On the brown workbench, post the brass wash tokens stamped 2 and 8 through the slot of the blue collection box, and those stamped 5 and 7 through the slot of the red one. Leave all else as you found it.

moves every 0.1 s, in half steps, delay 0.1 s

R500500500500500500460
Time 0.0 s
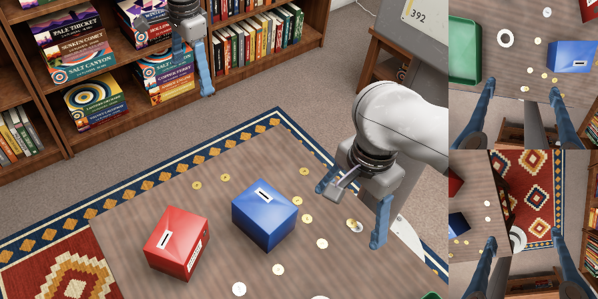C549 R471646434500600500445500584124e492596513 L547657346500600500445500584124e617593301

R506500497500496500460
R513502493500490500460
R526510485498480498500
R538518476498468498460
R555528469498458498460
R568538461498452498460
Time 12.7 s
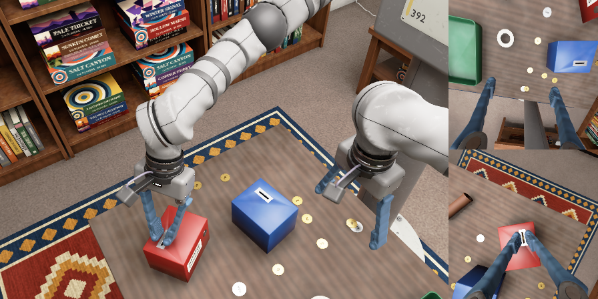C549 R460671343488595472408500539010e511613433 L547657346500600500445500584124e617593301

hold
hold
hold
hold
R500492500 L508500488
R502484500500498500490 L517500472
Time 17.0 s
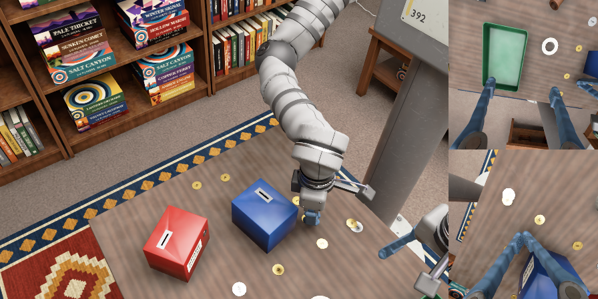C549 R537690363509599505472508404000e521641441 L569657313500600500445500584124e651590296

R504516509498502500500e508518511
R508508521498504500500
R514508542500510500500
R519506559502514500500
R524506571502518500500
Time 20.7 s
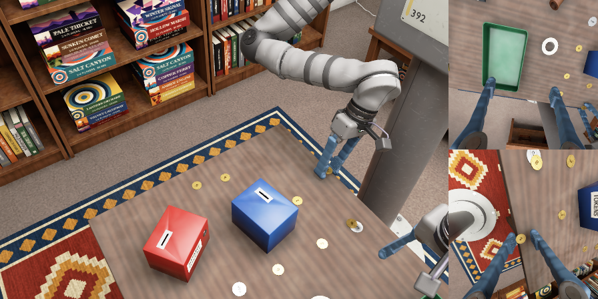C549 R551694399471594482421466449033e512648469 L569657313500600500445500584124e651590296

R496482499
R498480498500500500467
R498484498
R500490498
hold
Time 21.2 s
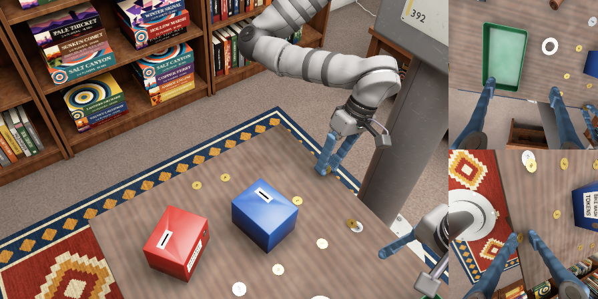C549 R551691399471594482421466449012e511646468 L569657313500600500445500584124e651590296

hold
hold
R491490494
R481480485502498498500
R462462473505496493500e482474493
R448446461508494488500e476462490
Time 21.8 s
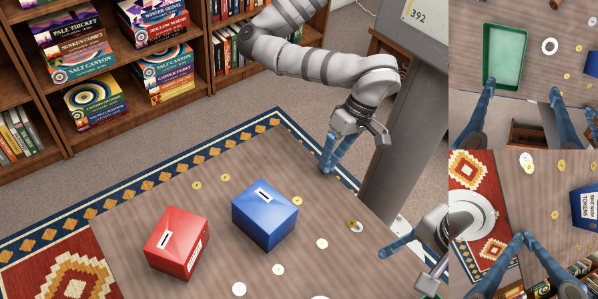C549 R549689398471594482421466449000e510644467 L569657313500600500445500584124e651590296

R431432450512490486500e470450483
R424426441513488483500e469442477
R419424438513488481500e474440470
R416426434512488479500e479442465
R412434433512488479500e486448458
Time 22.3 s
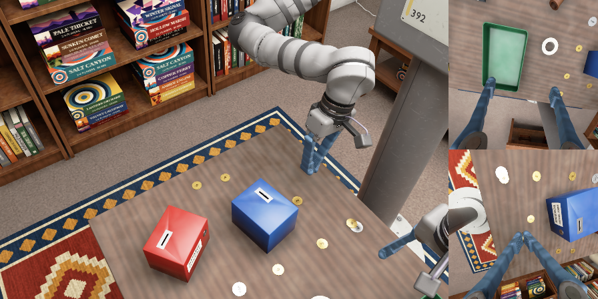C549 R536676387483598489422479441000e504634463 L569657313500600500445500584124e651590296

R410444432513488481500e495452450
R410460434511488484500e506466446
R415476437510490488500e514478444
R431496450506492491500
R451508465503496495500
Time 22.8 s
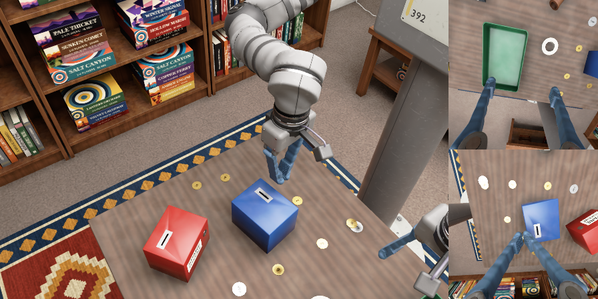C549 R517665373498600498425497433000e503624453 L569657313500600500445500584124e651590296

R472510481
hold
hold
hold
hold
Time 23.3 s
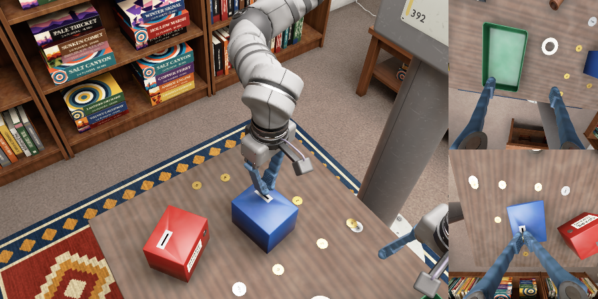C549 R511666368500600499427499432000e505625449 L569657313500600500445500584124e651590296

R500500500502500500500
hold
R500500500
hold
hold
R498508500
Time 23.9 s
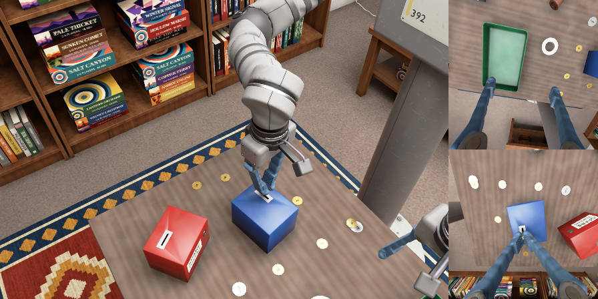C549 R511666368500600500427500432000e506624448 L569657313500600500445500584124e651590296

R498516502
R498520502
R500516500
R500512500
R500510500
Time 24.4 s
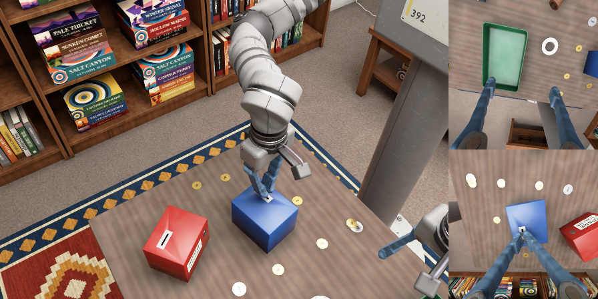C549 R511669369500600500427500432000e506626449 L569657313500600500445500584124e651590296

R500510500
R500510500
hold
hold
R500502500
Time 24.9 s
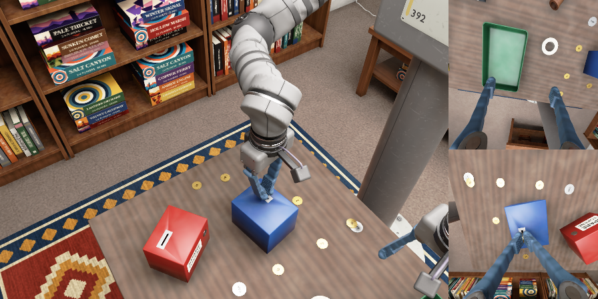C549 R510671369500600500427500432000e507628449 L569657313500600500445500584124e651590296

hold
hold
hold
R500500500500498500510
R500500500500498500504
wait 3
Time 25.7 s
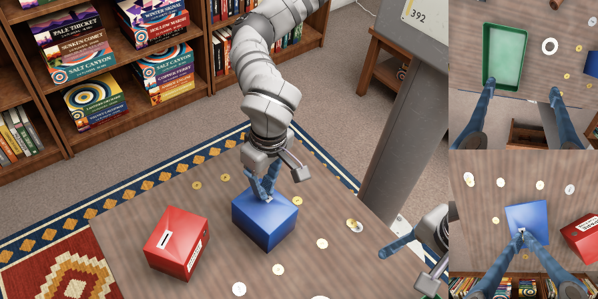C549 R510671369500600500427500431009e507628449 L569657313500600500445500584124e651590296

hold
hold
hold
hold
R500492500
R504484499500502500490
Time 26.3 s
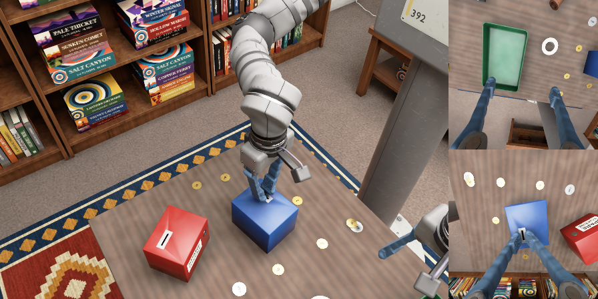C549 R510671369500600500427500431010e507628449 L569657313500600500445500584124e651590296

R518480497
R537480493500502498500e500488488
R566482485499504496500e506490478
R590486481499506496500e511490471
R608498478499508496500e518496466
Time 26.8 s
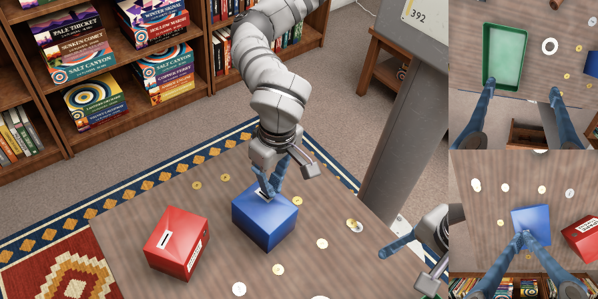C549 R516667368501600500426500433000e507625448 L569657313500600500445500584124e651590296

R616512476501510494500e525506463
R618530476500514492500e534522463
R614544476500516490500e541536468
R608558480498516490500e548550473
R600566479499514492500e553558478
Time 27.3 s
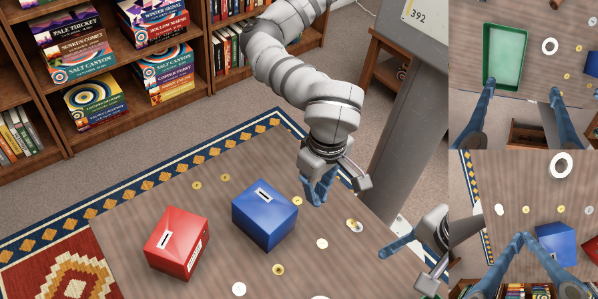C549 R539671363505600500421503439000e512627440 L569657313500600500445500584124e651590296

R588572481499510492500
R574572484499508494500
R555560490499506496500
R537544493
R520524496
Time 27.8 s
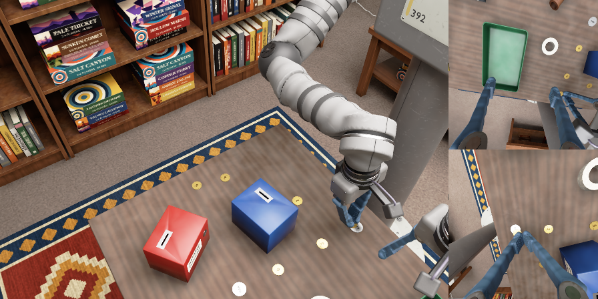C549 R557685359509600499417507445000e523639436 L569657313500600500445500584124e651590296

R508512499498502498500
hold
hold
R500500500500500500500
hold
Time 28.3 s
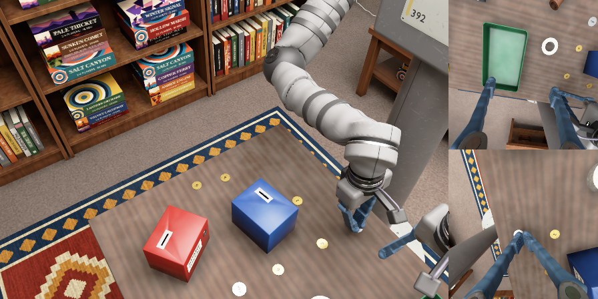C549 R560688359510599498416507446000e525641437 L569657313500600500445500584124e651590296

hold
R518506501
R536512499
R545520500
R536524497e526522495
R520520498
R510514500
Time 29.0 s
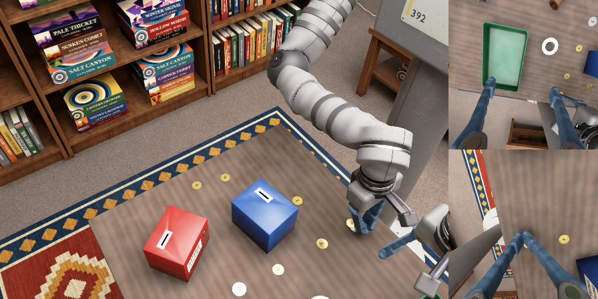C549 R566691358510599498416507446000e528643435 L569657313500600500445500584124e651590296

R499506504
R491502508
R486502513
R482500514
R482500514
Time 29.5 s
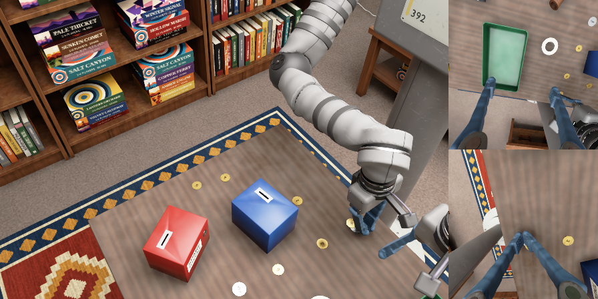C549 R566692359510599498416507446000e529645437 L569657313500600500445500584124e651590296

R482500514
R484500513
R482498512
R481488508
R480476500
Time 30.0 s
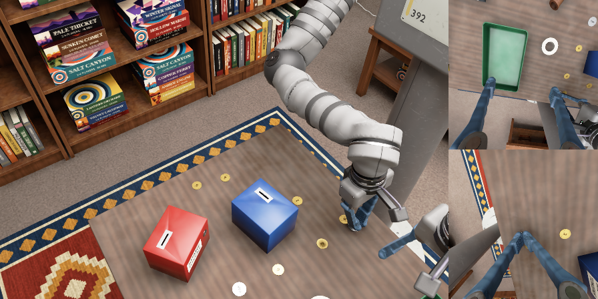C549 R562692362510599498416507446000e526645440 L569657313500600500445500584124e651590296

R473472495
R466480492e489486498
R473490495
hold
R494498499
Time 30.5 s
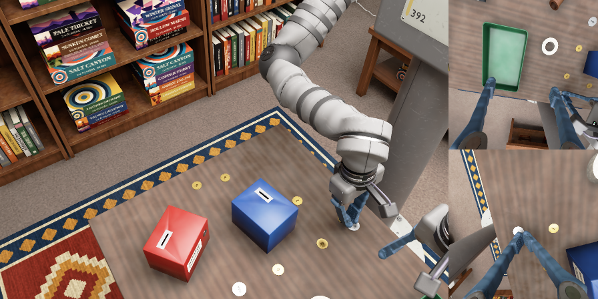C549 R557688362510599498416507446000e523642440 L569657313500600500445500584124e651590296

hold
hold
hold
hold
R504502499500494500500
R506502499498486500500
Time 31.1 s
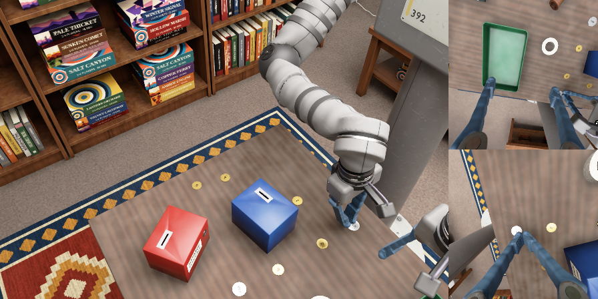C549 R556688362510599498416507446000e522642440 L569657313500600500445500584124e651590296

R510502500496474503500
R510502500494464503500
R512504500493456503500
R514506497493452503500e516518501
R514506497493450503500e520520500
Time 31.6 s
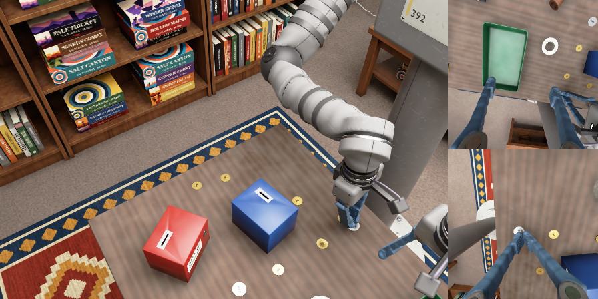C549 R558689361509600497430504429000e524643440 L569657313500600500445500584124e651590296

R516506497493450505500e520520500
R514506499493450505500
R514508499493450505500
R512508498493450503500
R510508498493450503500
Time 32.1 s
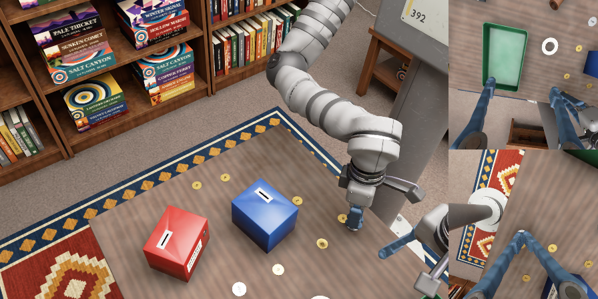C549 R561690361507600494461498408000e527647440 L569657313500600500445500584124e651590296

R506508499493452503500e515518505
R504508499493454503500
R502508500494464503500
R502506500496474503500
R502506500498484502500
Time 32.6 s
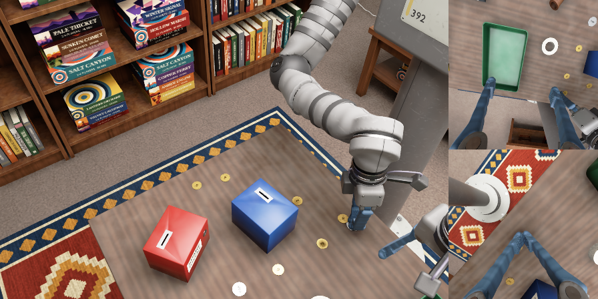C549 R562692361507599492492492401000e530650441 L569657313500600500445500584124e651590296

R500506500
R494504503
R491502508
R487500508
R487500508
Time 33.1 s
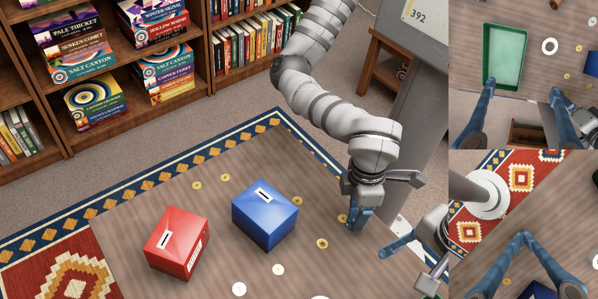C549 R561693362507599492498492400000e530651442 L569657313500600500445500584124e651590296

R491494506
R493490505
R494486501
R496486499
R498490498
